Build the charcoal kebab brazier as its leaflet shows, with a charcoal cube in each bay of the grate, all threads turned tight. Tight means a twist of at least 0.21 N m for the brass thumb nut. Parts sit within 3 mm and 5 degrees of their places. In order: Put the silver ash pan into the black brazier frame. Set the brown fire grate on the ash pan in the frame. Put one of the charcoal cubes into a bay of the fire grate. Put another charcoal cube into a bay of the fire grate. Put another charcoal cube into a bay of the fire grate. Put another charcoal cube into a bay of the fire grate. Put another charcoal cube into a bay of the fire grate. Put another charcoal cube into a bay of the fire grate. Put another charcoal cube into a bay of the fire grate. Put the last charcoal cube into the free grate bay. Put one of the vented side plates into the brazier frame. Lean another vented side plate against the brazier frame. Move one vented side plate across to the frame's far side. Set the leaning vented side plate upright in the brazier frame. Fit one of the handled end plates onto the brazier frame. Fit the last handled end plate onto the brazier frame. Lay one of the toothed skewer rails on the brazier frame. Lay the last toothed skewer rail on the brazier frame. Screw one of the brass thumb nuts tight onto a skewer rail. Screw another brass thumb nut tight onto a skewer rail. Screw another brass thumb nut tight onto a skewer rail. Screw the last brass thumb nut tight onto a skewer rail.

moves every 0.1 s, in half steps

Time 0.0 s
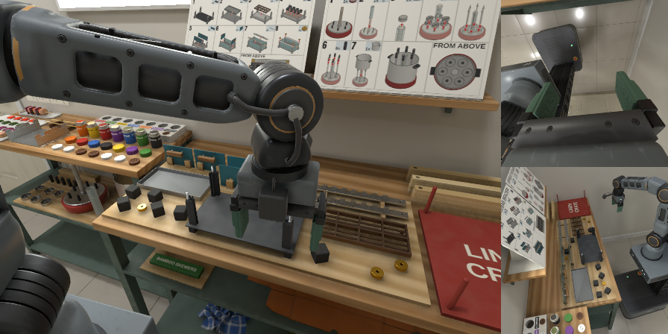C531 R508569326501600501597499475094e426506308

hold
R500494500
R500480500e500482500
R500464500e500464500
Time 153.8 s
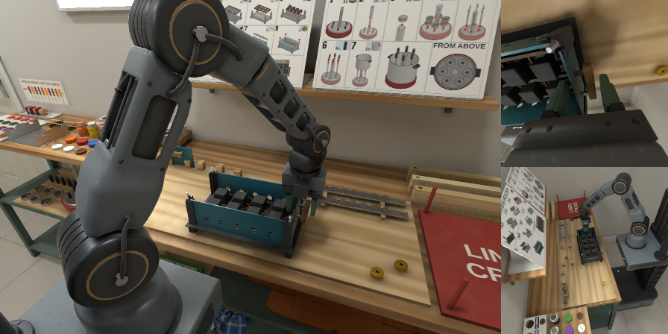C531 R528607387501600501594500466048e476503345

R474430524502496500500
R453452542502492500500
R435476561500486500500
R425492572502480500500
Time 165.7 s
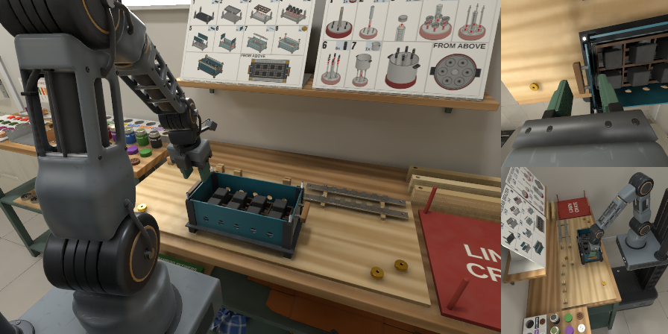C531 R459597413506598520595501468045e449495339

R539432505496490500500
R557448508494484502500
R571462510490480503500
R581478512488474501500
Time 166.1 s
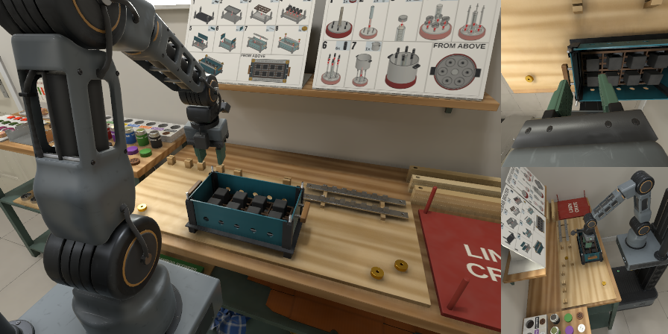C531 R472587415503599515598500480045e450495336

R585492511486468501500
R587502509484464501500
R587510509484464499500
R585516509484464497500
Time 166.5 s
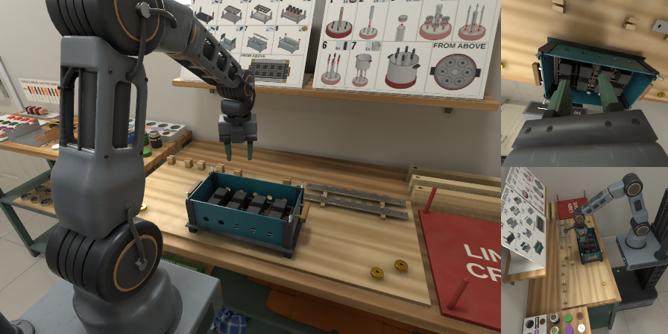C531 R491588417500600504600500506045e458498345

R583518508484464497500
R585520507484464497500
R585522509486464495500
R583522509485464493500
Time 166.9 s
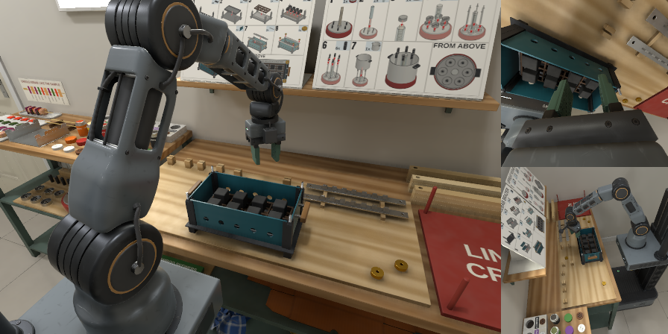C531 R507592419502600494596500529045e467504356

R585522509485464493500
R585522509485464493500
R585524509485464491500
R585522509487464489500
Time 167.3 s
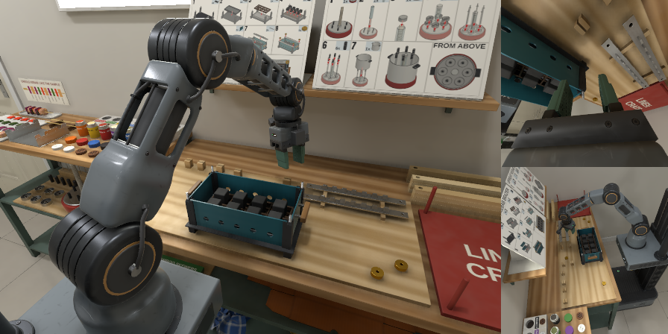C531 R527597421511598483582500557045e476513364

R585522511489464489500
R585522511489464489500
R587522511489464487500
R587520513491464487500
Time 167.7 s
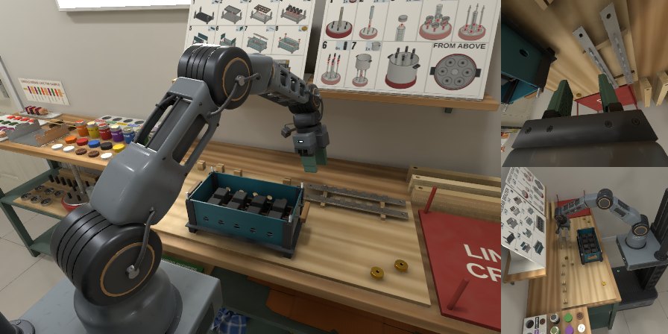C531 R546602423524595480565500576045e484523370

R585520513491464487500
R587522513493464485500
R589524515493464485500
R596530517495468484500
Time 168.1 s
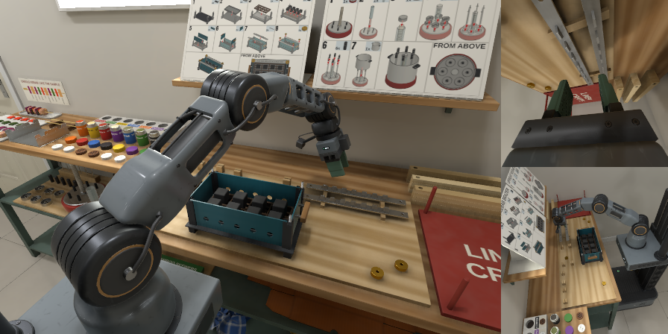C531 R562606425536591482545500589045e492534373

R596534517497474488500
R575534512499484492500
R547530508
R521518506
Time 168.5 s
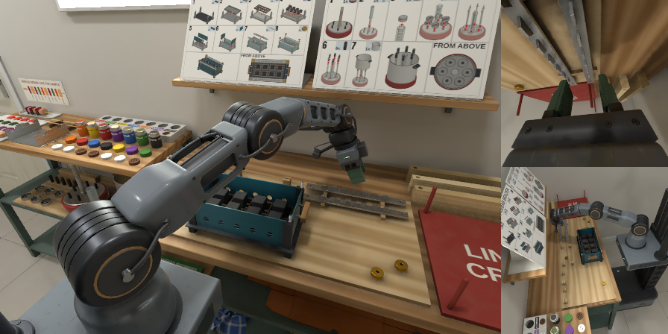C531 R578614428544589485534499594045e499550375

R506506504500498498500
hold
hold
hold
hold
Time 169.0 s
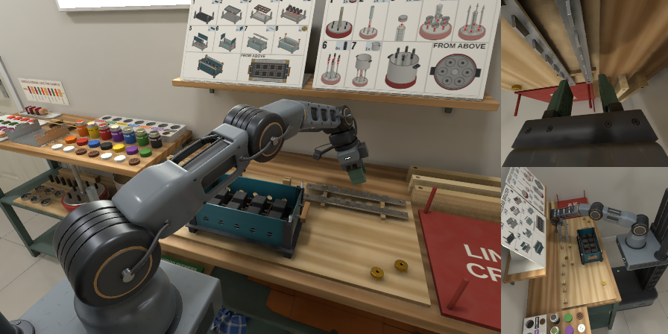C531 R579614428544588485533499594045e499552376

R502512502497500490496
R504524502494502480500
R504536500492502481500
R502542498495500486500
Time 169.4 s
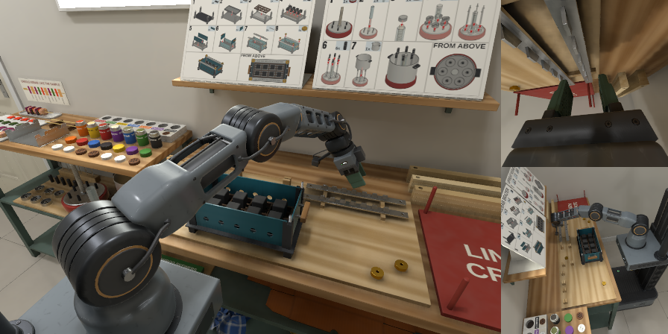C531 R579618428553583482534499594044e498553377

R502546500
R500544500
R500540500
R500530500
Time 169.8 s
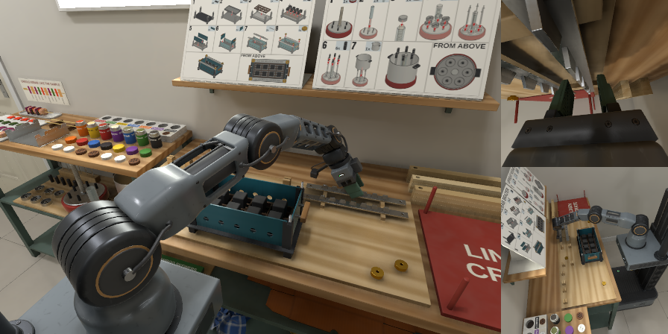C531 R579628428555581481534499594041e499558378

R500516500
R500504500
hold
hold
R500500500500500500472
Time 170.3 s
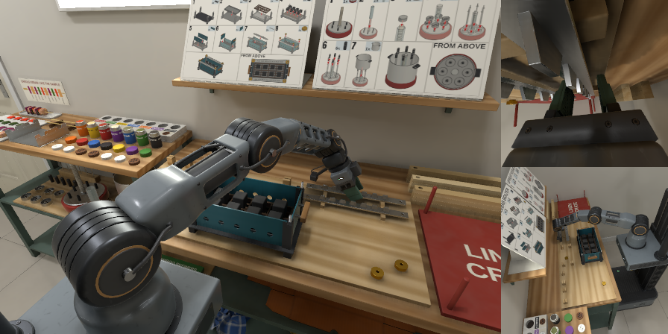C531 R579630428555581481533499594041e499560378

hold
hold
hold
hold
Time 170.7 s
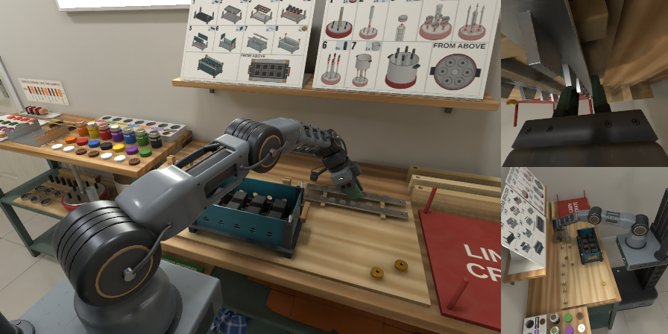C531 R579630428555581481533499594024e499560378

hold
R498492500
R496478500
R488458499
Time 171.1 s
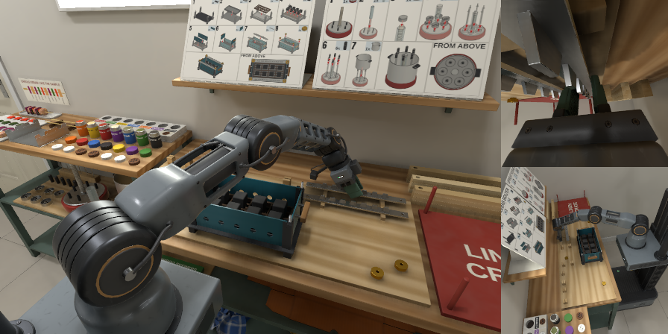C531 R579627428555581481533499594024e499558378

R471442494
R449434492
R429438490
R415448487
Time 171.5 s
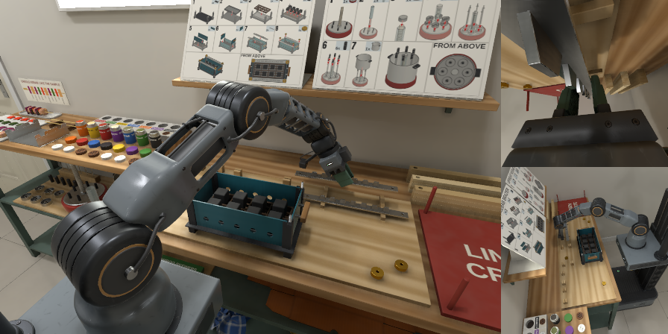C531 R567615426555581482533499594024e493540376

R409458485
R404464483
R402466484
R400468484
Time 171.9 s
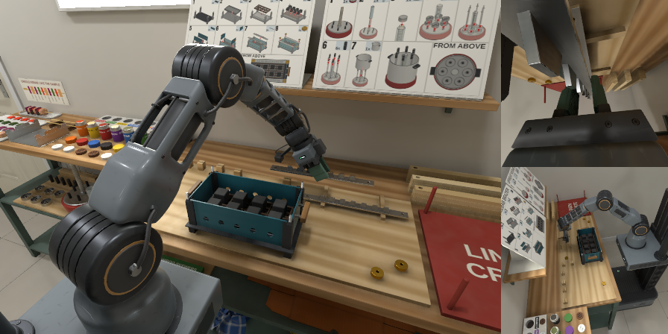C531 R547607423555581482533498594024e481523372

R402470484
R402470484
R402468484
R403468486
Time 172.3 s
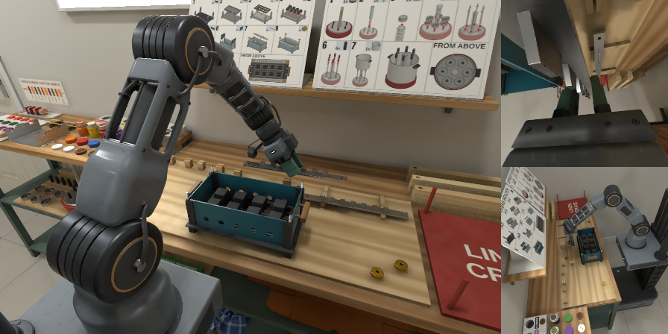C531 R526601419555581482533499594024e470512367

R401470486
R405472485
R409476485
R425488488
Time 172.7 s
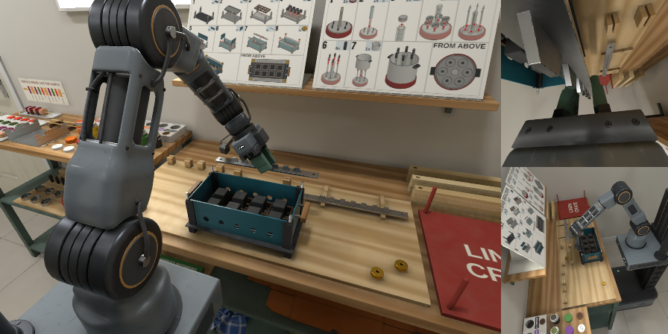C531 R506596416555581482533499594024e460505360

R449506492
R474512496
hold
R498500500
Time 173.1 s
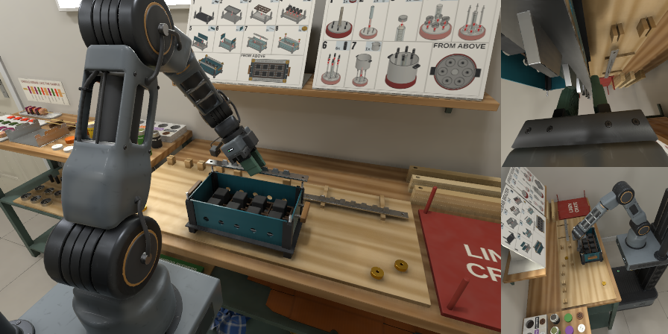C531 R501598415555582481534499594024e457504360

hold
hold
R500502500
R500506500
R500508500
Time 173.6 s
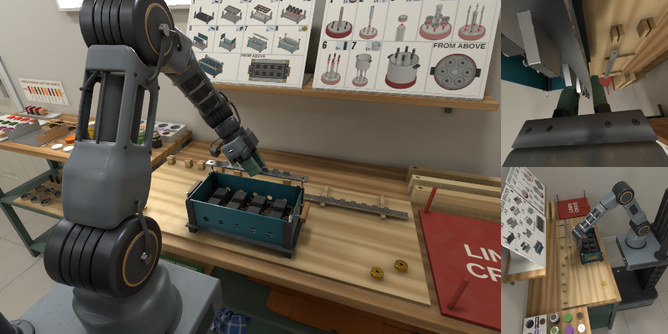C531 R501598415555582481534499594024e457505360

R500510500
R498510500
R498510500
R500510500
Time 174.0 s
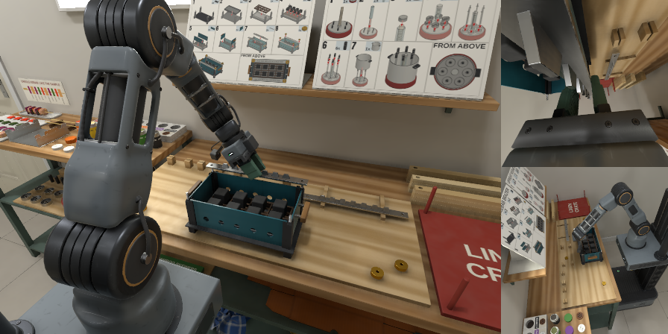C531 R501601415555582481534499594024e457505362

R500510500
R500510500
R498510498
R500510498
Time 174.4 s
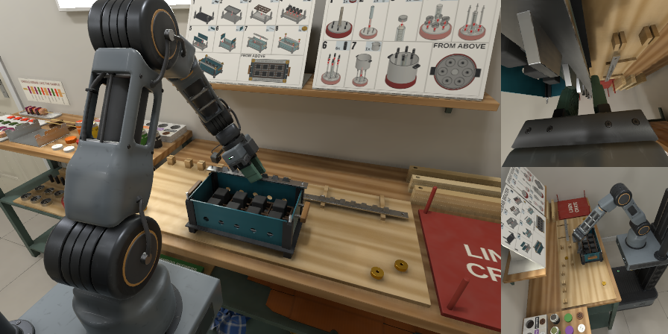C531 R501603415555582481534499594024e458506363

R500508500
hold
hold
R500500500500500500516
hold
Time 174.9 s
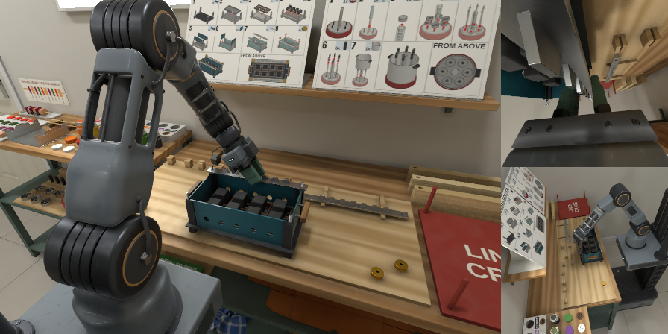C531 R501605415555582481534499594024e458507364

hold
hold
hold
hold
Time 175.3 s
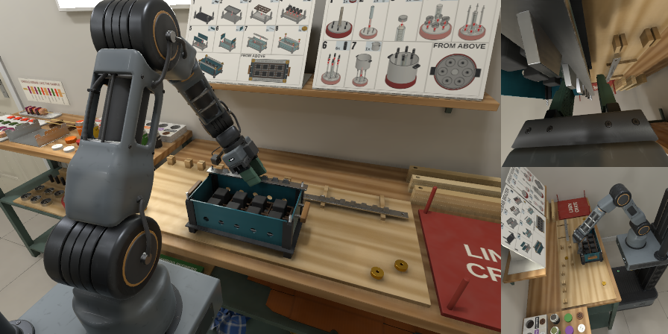C531 R501605415555582481534499594040e458507364

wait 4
R500498500
R500486500
R502470500
R514456499500500502500
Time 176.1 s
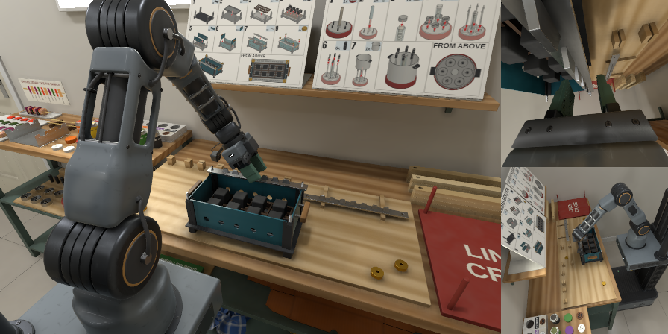C531 R501602415555582481534499594040e458506362

R528450500500500504500
R548456500503500508500
R564472499505500512500
R580490500507500515500
